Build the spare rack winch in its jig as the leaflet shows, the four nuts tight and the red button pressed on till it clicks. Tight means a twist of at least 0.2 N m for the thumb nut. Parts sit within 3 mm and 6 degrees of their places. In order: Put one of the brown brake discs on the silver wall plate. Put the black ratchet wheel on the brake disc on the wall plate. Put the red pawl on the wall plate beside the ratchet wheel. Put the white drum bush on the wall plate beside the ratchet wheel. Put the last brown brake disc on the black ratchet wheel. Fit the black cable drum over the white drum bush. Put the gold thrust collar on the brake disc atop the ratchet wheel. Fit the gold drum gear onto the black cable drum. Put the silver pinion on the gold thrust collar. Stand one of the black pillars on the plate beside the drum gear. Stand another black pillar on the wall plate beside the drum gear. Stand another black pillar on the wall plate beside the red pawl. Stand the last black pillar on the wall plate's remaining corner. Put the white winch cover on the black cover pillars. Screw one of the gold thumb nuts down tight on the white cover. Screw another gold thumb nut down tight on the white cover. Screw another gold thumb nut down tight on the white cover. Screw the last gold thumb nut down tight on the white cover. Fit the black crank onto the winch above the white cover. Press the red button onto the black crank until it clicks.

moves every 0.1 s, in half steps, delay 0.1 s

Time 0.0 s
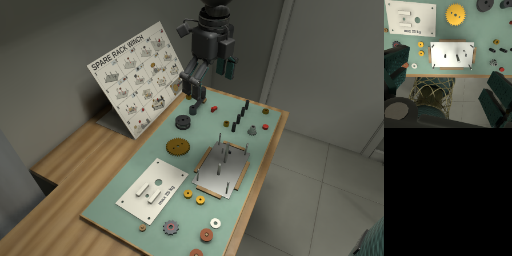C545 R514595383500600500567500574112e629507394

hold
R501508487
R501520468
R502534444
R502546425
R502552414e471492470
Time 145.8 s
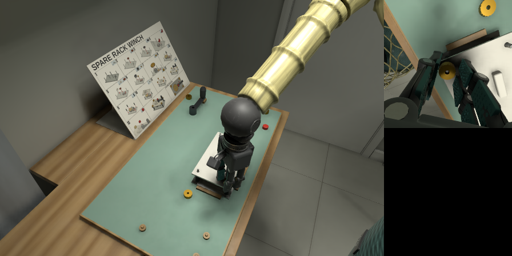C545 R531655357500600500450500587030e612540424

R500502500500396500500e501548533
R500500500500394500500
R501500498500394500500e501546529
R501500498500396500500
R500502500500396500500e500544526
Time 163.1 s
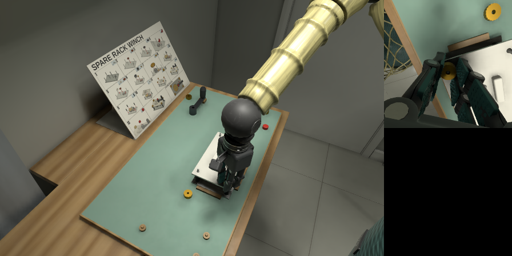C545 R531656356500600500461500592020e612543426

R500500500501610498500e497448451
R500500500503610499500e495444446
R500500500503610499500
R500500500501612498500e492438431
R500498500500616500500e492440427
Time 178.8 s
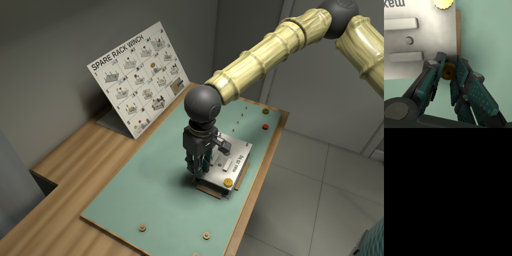C545 R510655367499600500422499438020e603573439

R500500500501602498500e498464484
R500500500501600498500e497470486
R500500500501600498500e498466484
R500500500501602498500e497466481
R500498500501604498500
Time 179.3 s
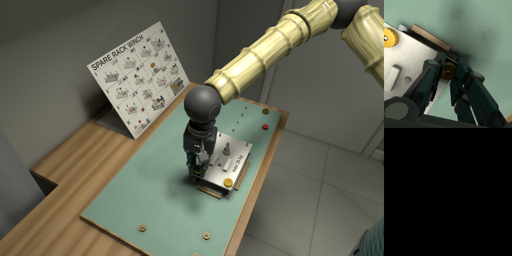C545 R510655367499600500402499521020e603564435

R500498500501606498500e496458474
R500498500501606498500e496460474
R500498500501606498500e496458472
R500498500501606498500
R500498500501604498500e495454465
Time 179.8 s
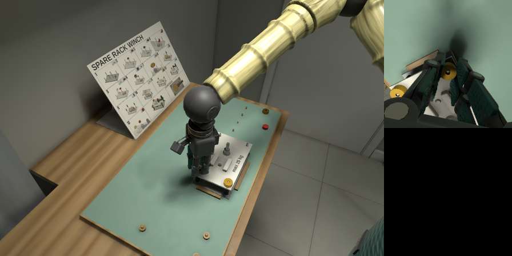C545 R510655367500600500475500597020e602553428

R501498498503604499500e495456465
R501498498502608501500
R501498498500610500500e494446454
R501498498501610498500e492450451
R500498500501610498500e492448447
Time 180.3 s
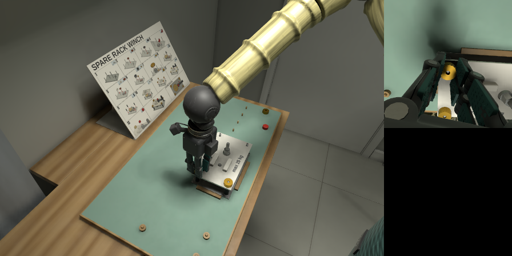C545 R510655367500600500571500571020e601539417

R501498498500610500500e491446440
R501498498500610500500e489446433
R501496498501610498500e487446427
R501496498501602498500e487452427
R501496498503562499500
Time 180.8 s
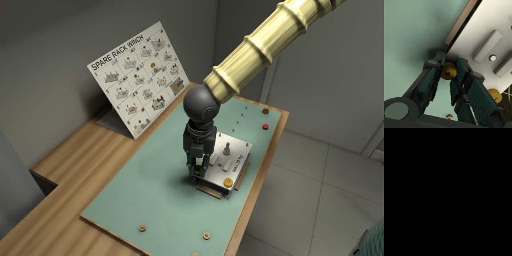C545 R510655367500600499598499483020e599525400

R501496498503522499500
hold
hold
R500498500500500500500
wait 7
R500500500500500500510
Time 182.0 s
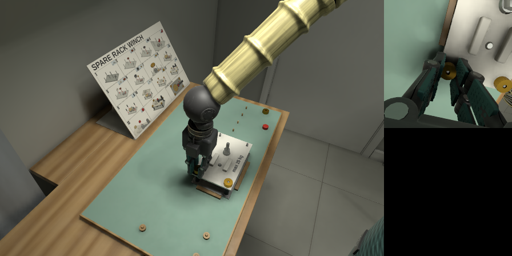C545 R510655367500600500589499455020e598521393

hold
hold
hold
hold
R501498498500468500500
R501498498500420500500e513536557
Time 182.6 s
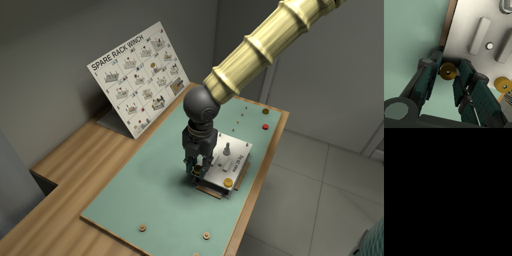C545 R510655367500600500589499455030e598521393

R500498500500394500500
R499500502500388500500e512556575
R499500497500386500500
R500502500500388500500e506558563
R500502500501388498500
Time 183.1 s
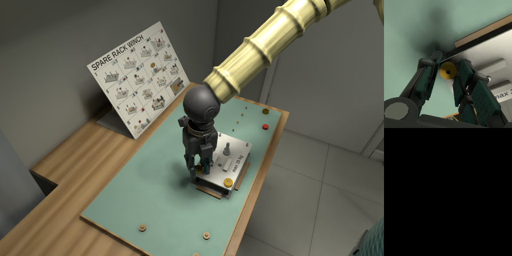C545 R510655367500600500589500546030e601533411

R500502500501392498500e505554550
R501500498500392500500
R500500500498392499500e506550542
R500500500500392500500e503550538
R500502500500394500500
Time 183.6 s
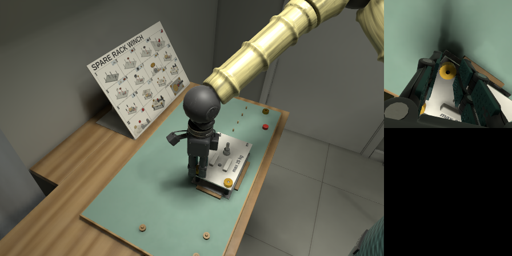C545 R510655367500600500503500600030e602548424

R501502498500396500500e504544528
R501500498500398500500
R500500500500396500500e502542525
R498500499500398500500
R501502498500398500500e501540522
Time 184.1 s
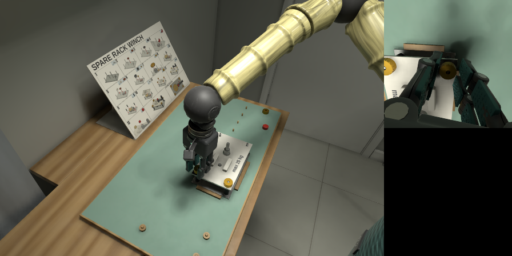C545 R510655367500600501423499564030e603560432

R501500498500396500500
R500500500500396500500e501538518
R500500500500396500500
R500502500500398500500e500536515
R500500500500418500482
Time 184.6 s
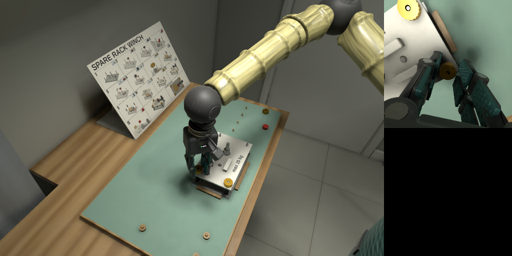C545 R510655367499600500408500460030e603570437

R500500500500460500500
hold
R501500498500498500500
R501500498500520500500
R501500498500562500500e499484493
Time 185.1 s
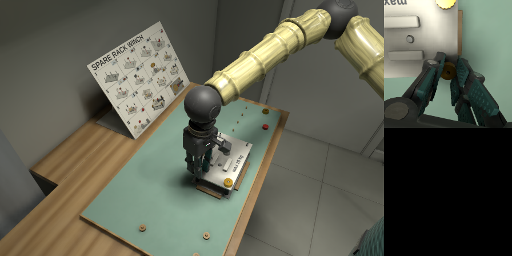C545 R510655367499600500430499428020e603573439

R499500497500594500500
R501500498500604500500e499470487
R501500498500604500500
R500500500500604500500e499466482
R500500500500604500500
